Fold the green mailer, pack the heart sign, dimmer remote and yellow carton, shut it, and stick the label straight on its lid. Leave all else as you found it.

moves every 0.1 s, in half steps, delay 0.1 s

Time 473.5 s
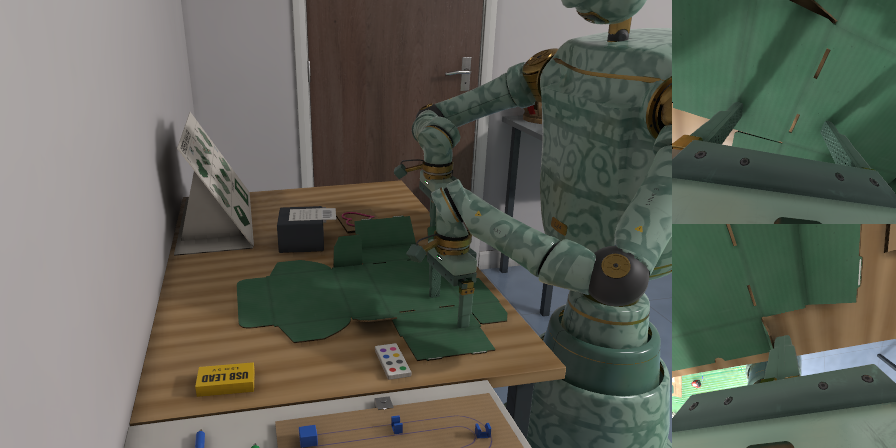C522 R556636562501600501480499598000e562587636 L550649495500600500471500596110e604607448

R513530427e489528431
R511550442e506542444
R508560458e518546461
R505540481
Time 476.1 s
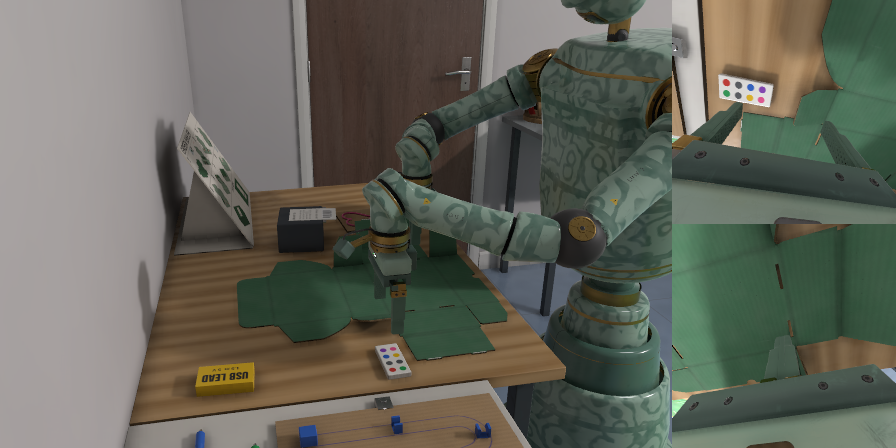C522 R542638549500600500480500598000e557589620 L519636471500600500484500599110e588593453

hold
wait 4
R502522498500500500540 L500500502500500500460
R501542496500500500540 L500500502500500500460
R502546498500502500540 L500500500500500500460
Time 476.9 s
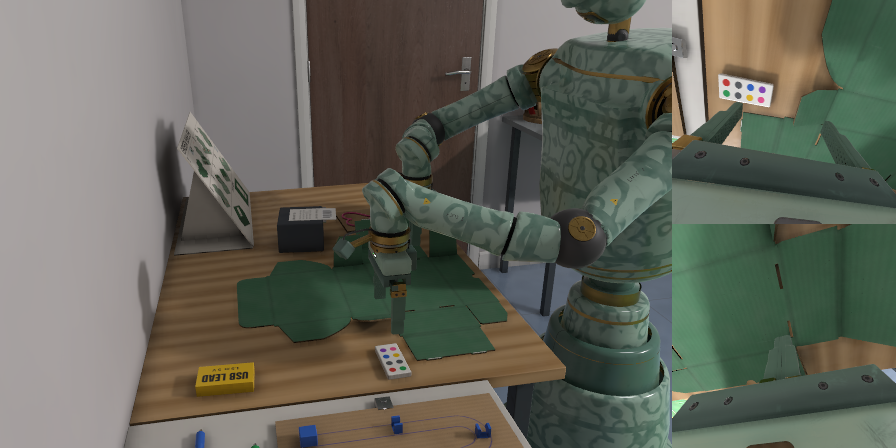C522 R542640549500600500480500598012e558590620 L519637472500600500484500599101e588593453

R502540500500500500540 L500502500500500500460
R502534500500500500540 L500514500500500500460
R502526502500500502530e514522498 L500532500500500500468
R500514502 L498548500
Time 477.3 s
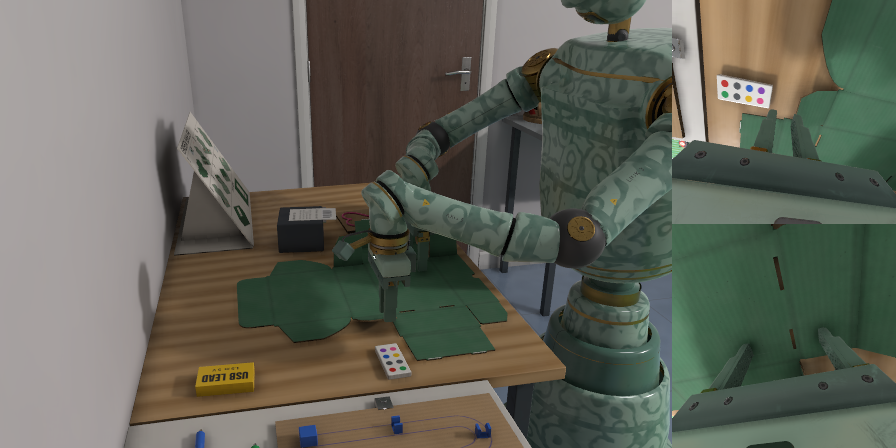C522 R542649549501600500481500598092e561596619 L519638472500600500484500599021e588593453

L498554502
L497536509
L496510515
L496486515
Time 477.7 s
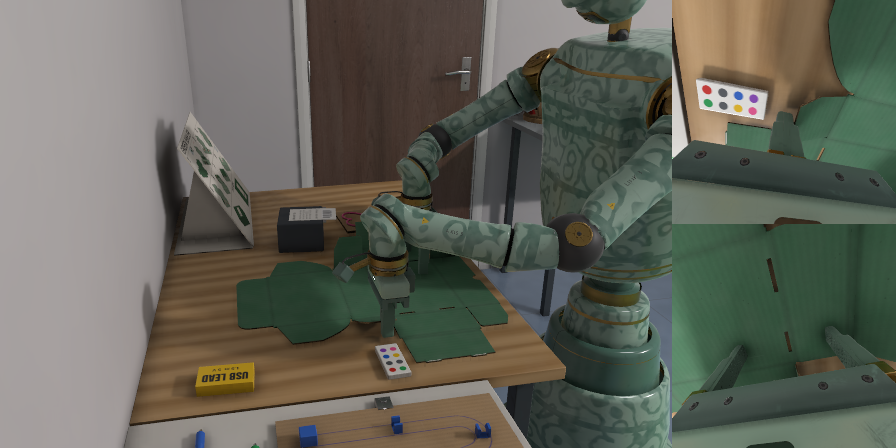C522 R542649549500600500481500598110e561597619 L519648472501600500484500599000e589596456

L497470517
L495464521
L496460527
L495462531
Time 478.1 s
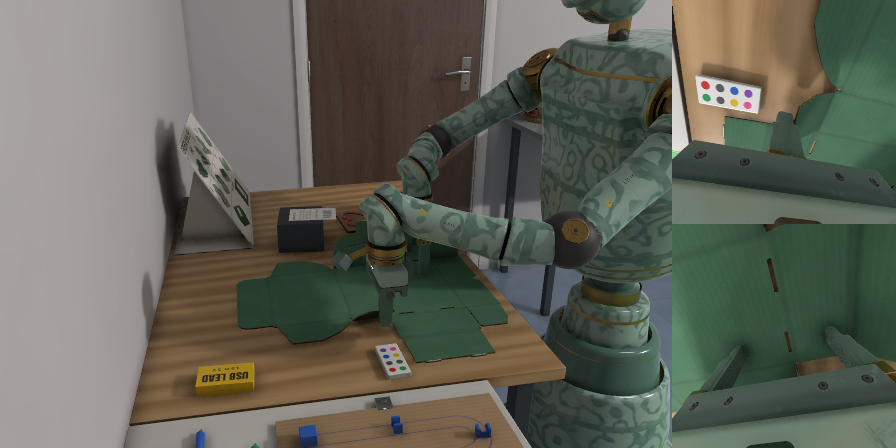C522 R542649549500600500481500598110e561597619 L518643476500600500484500599000e587595457

L492468538
L490478554
L488488569
L487510575
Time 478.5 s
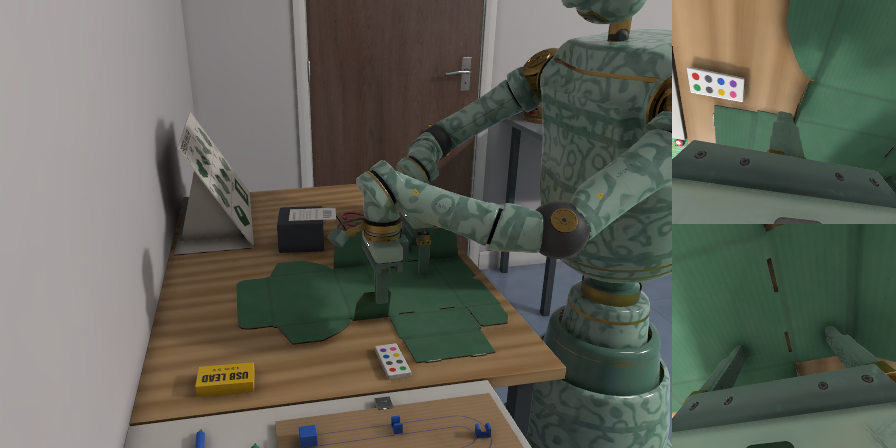C522 R542649549500600500481500598110e561597619 L516636485500600500484500599000e584592461

L487530573
L489550558
L492560542
L497540521
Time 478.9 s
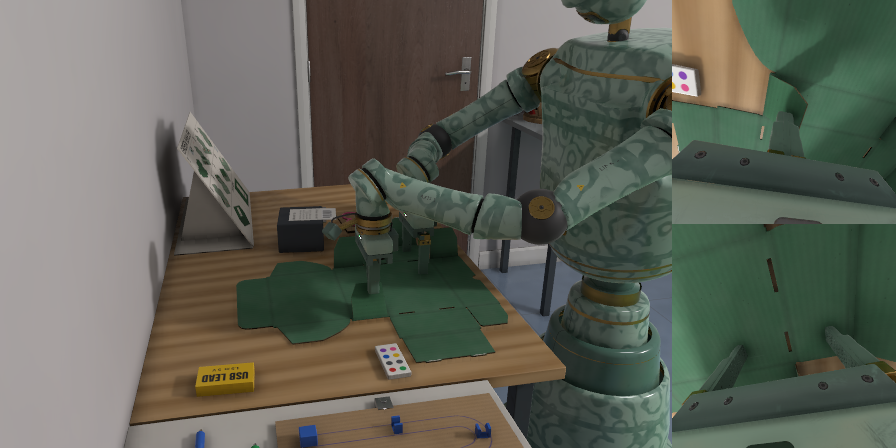C522 R542649549500600500481500598110e561597619 L514642500500600499484501599000e580591473

L500508500
L502472475
L506446450
L511452427
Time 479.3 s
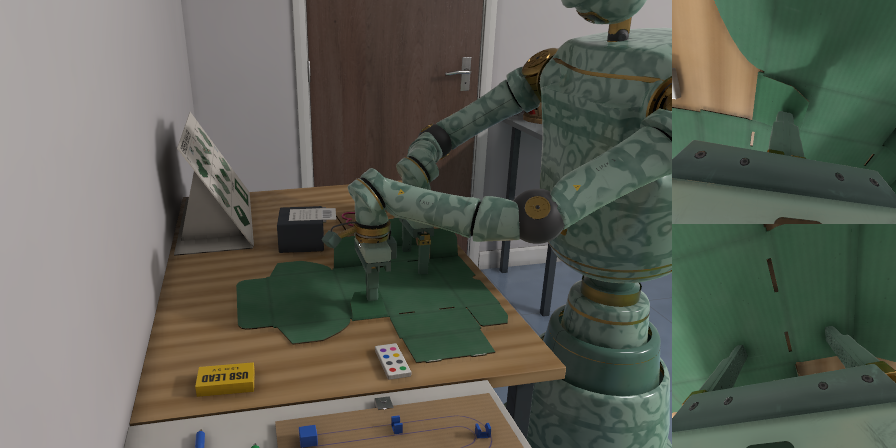C522 R542649549500600500481500598110e561597619 L514644501500600500484500599000e581592473

L517472412
L530488408
L544498408
L562504415
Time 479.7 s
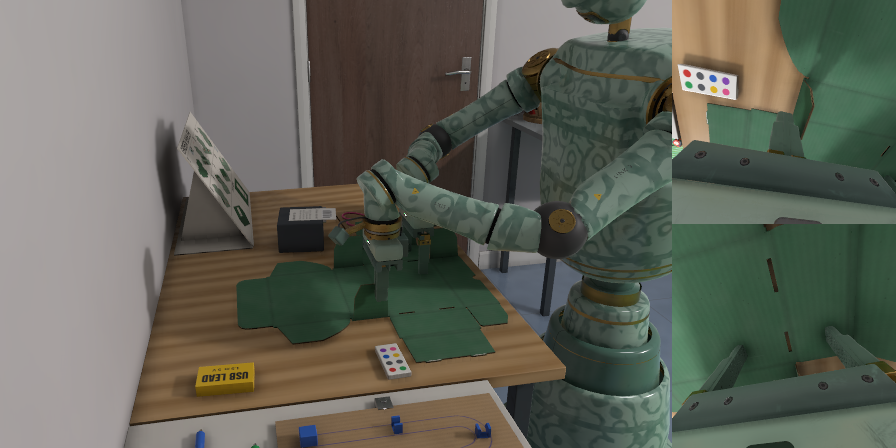C522 R542649549500600500481500598110e561597619 L518637483500600500484500599000e585594459

L574508428
L579510433e574522428
L581512433e577518433
L579518435
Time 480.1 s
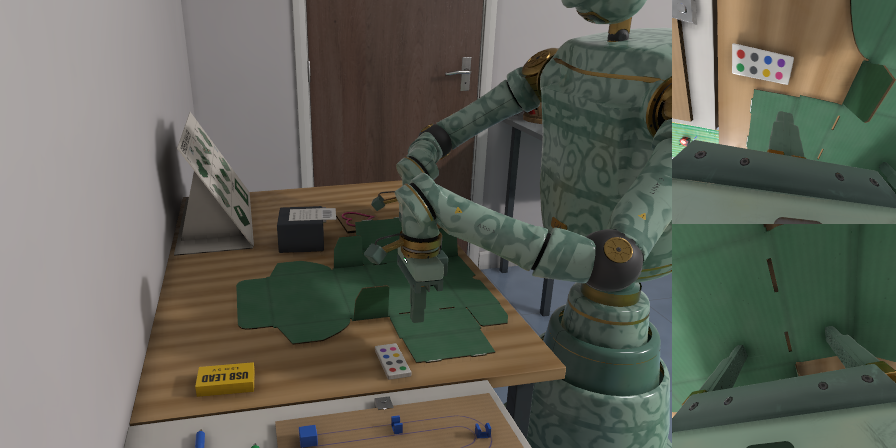C522 R542649549500600500481500598110e561597619 L533638466499600500484500599000e600599442

L572524442
L545518465
hold
hold
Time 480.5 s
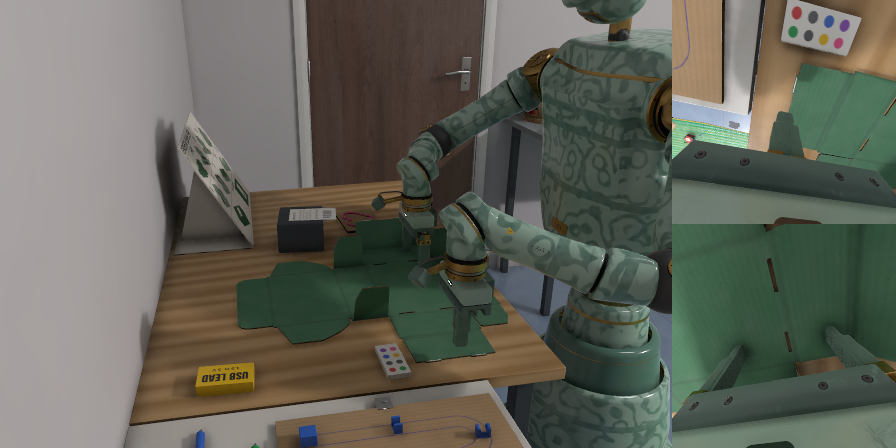C522 R542649549500600500481500598110e561597619 L548642455500600500484500599000e615601431

hold
L500500500500500500500
hold
hold
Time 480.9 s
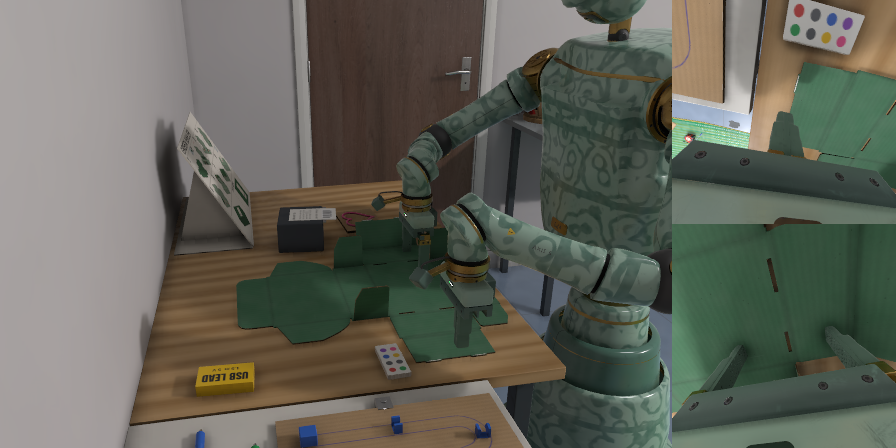C522 R542649549500600500481500598110e561597619 L548642455500600500484500599000e615601431

L499526496
L499550492
L498542498
L497522507
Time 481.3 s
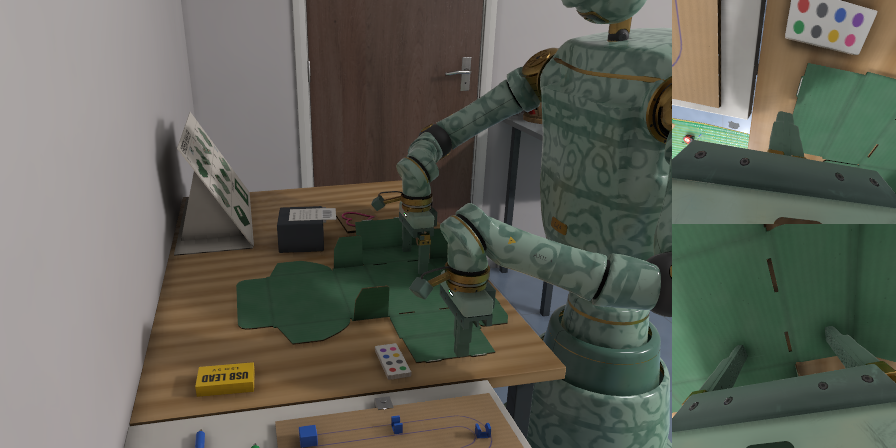C522 R542649549500600500481500598110e561597619 L548647454500600500484500599000e616603433

L496508513e498512512
L497502517
L498492512
L498482512
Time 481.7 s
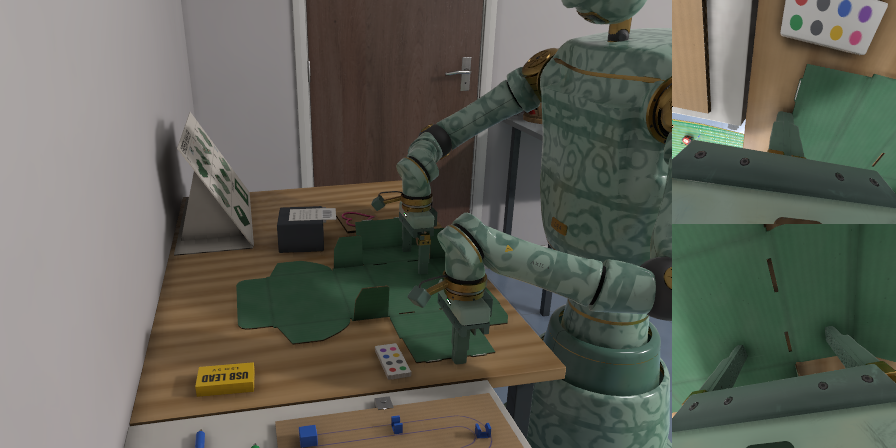C522 R542649549500600500481500598110e561597619 L548650455500600499483501599000e616606435

L498472514
L497466519
L496460525
L495458531
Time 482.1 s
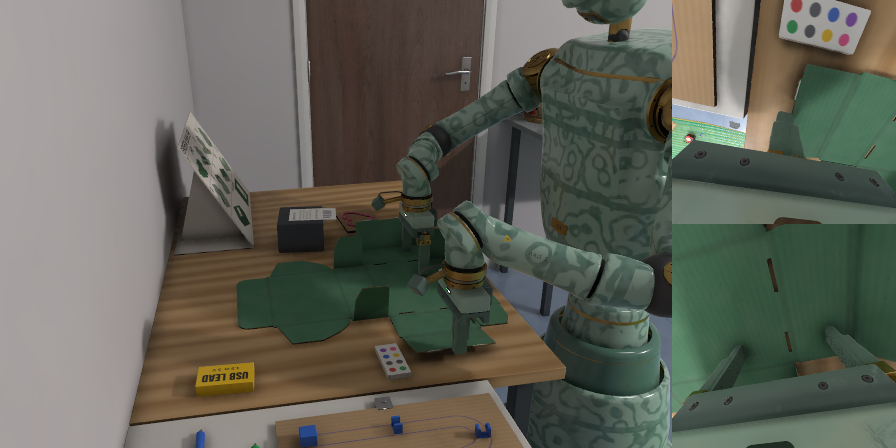C522 R542649549500600500481500598110e561597619 L548645456500600498483502599000e614603433

L494464539
L493472548
L489482562e471498521
L487496575e469508533
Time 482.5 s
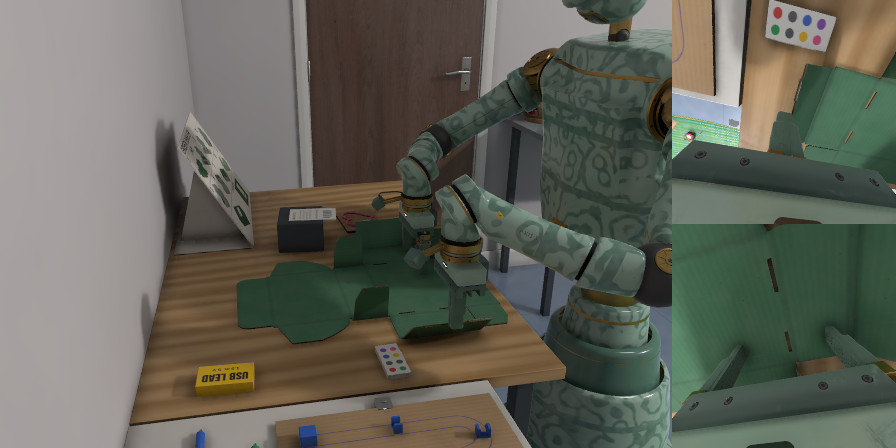C522 R542649549500600500481500598110e561597619 L546636462500600498483502599000e609598432

L487506571e471510535
L491510560e477510534
L494508537
L499502508
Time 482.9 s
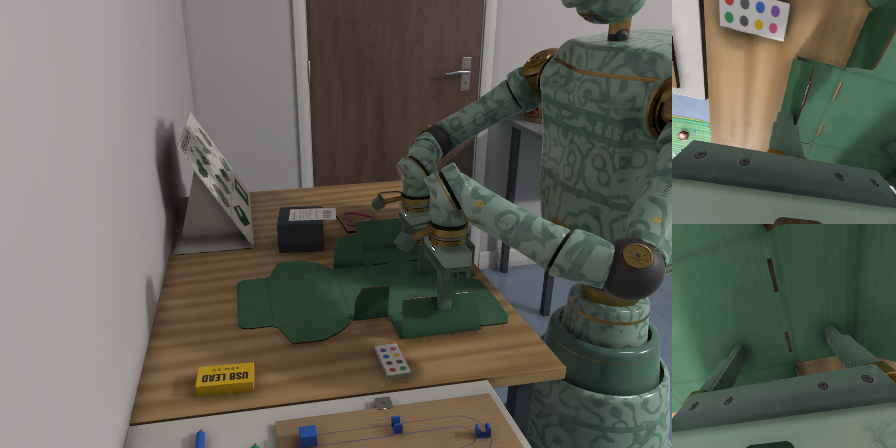C522 R542649549500600500481500598110e561597619 L544636477500600499483501599000e603599439

L505494469
L510492436
L512500423e537500464
L516510423e542508471
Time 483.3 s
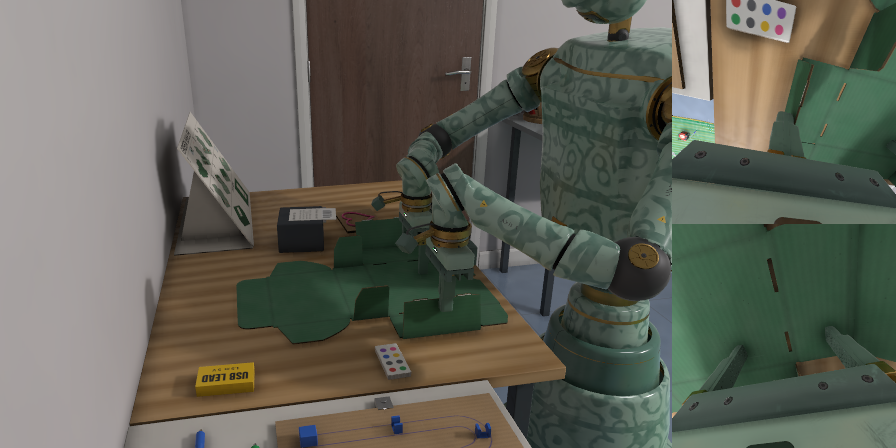C522 R542649549500600500481500598110e561597619 L545636471500600500484500599000e606598436

L531516439
L550516460
L572510485
L585506511
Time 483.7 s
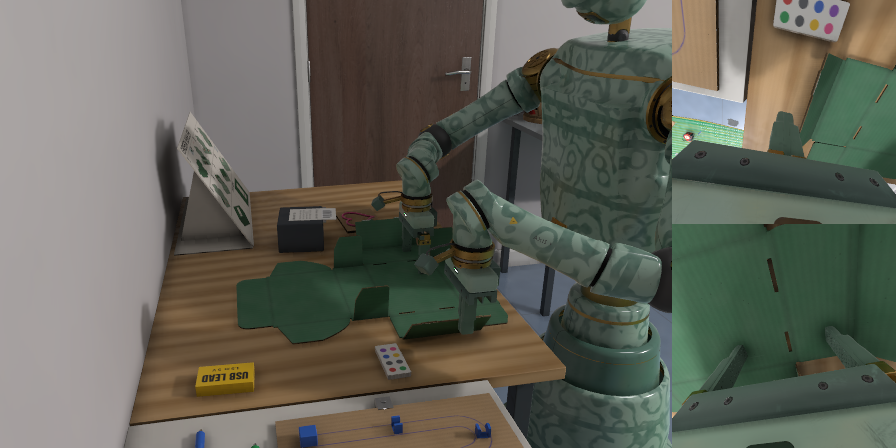C522 R542649549500600500481500598110e561597619 L552639458500600500484500599000e617600429

L576504543e540502484
L556506570e511510504
L533512584e485518521
L517518584e471524533
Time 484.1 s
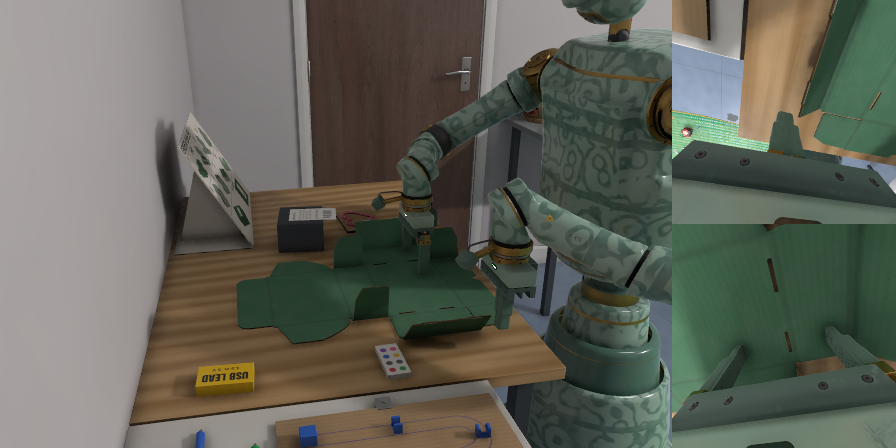C522 R542649549500600500481500598110e561597619 L568640466499600500484500599000e626600425

L504512552
L499504518
hold
L500500500
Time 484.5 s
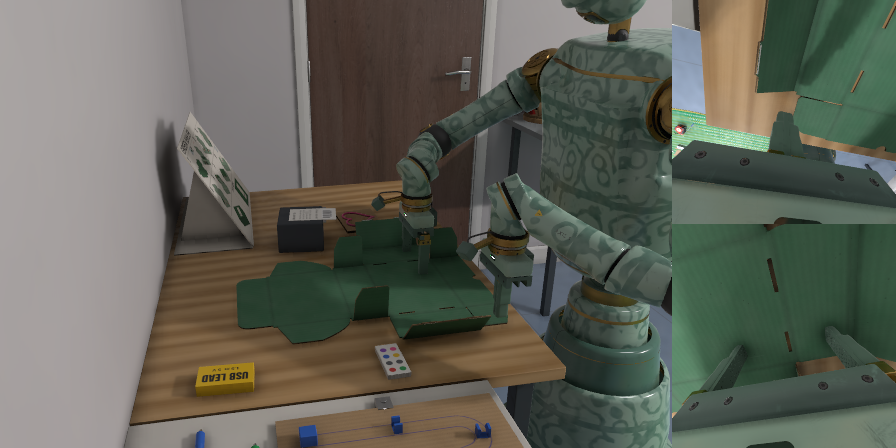C522 R542649549500600500481500598110e561597619 L570642478500600500483500599000e622603429

hold
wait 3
L498526500
L496550503500502500500
L497542507
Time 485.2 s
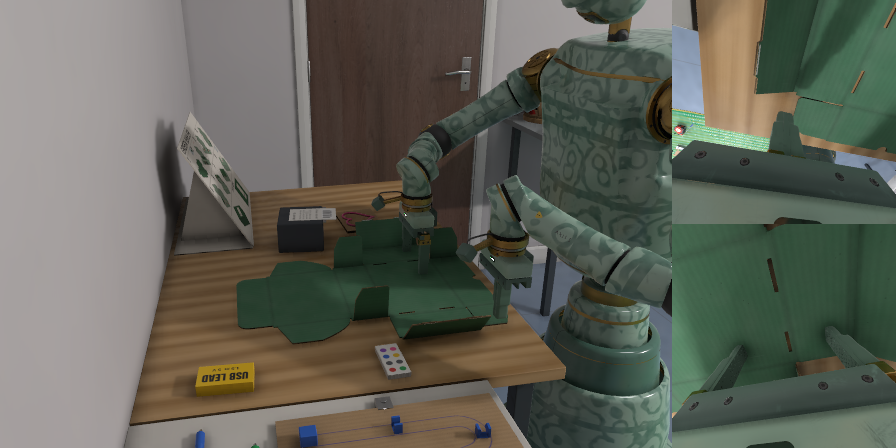C522 R542649549500600500481500598110e561597619 L570644478500600500484500599000e623605430

L497522509
L496508515
L497500517
L496492511
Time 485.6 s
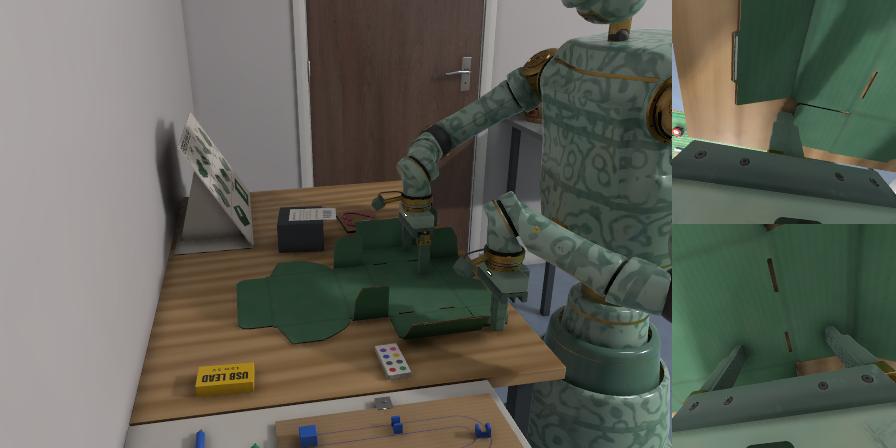C522 R542649549500600500481500598110e561597619 L570650480500600500485500599000e624609433

L498484512
L496472515e486492498
L497462517e479486497
L495458521e471480496
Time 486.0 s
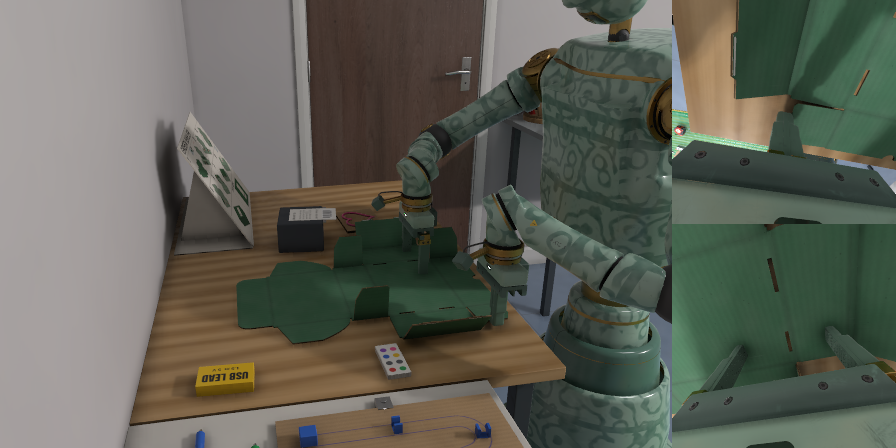C522 R542649549500600500481500598109e561597619 L570647481500600499484501599000e621607433

L494458529e465478499
L494462537
L491470546
L490484564
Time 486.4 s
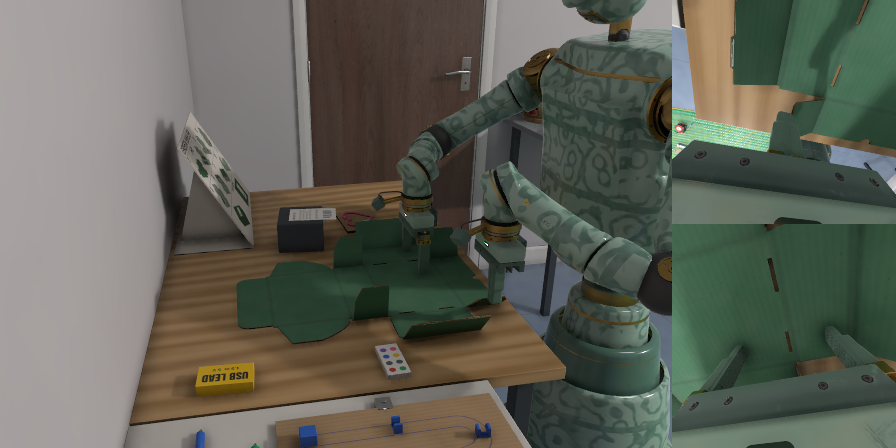C522 R542649549500600500481500598109e561597619 L569638485500600499484501599000e613601432

L488496577
L486510579
L487530573
L491550558
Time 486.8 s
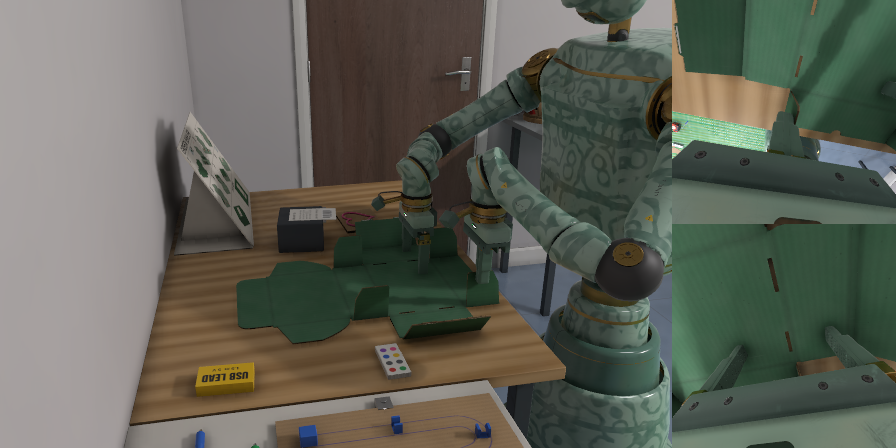C522 R542649549500600500481500598109e561597619 L566636501500600499484501599000e602600441

L494560539
L497540521
R504508499 L500508502
R504482497 L502472475
